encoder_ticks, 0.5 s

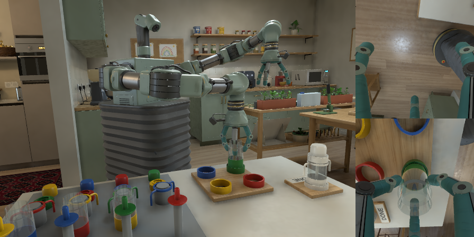R joints 85 17 -91 90 -128 105 110, 512 -37 102, 0 0 -100, -34 94 0, 50, tips 0 -33 146, 29 16 146, -29 16 146. L joints 118 47 -101 81 -119 128 -102, 526 340 336, 0 0 -100, 0 -100 0, 142, tips 0 82 147, 71 -41 147, -71 -41 147. Torso joints 322. Base. Camera 858 -842 373, -60 78 -17, 80 60 -4
3019,2243,1009,3071,592,3247,3300,50,0,-33,146,29,16,146,-29,16,146,3386,2588,903,2973,692,3509,887,142,0,82,147,71,-41,147,-71,-41,147,322,0,0,2048

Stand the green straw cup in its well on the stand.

3015,2242,1008,3069,590,3244,3301,36,0,-24,143,19,9,143,-17,8,142,3386,2587,903,2972,692,3509,887,142,0,82,147,71,-41,147,-71,-41,147,322,0,0,2048
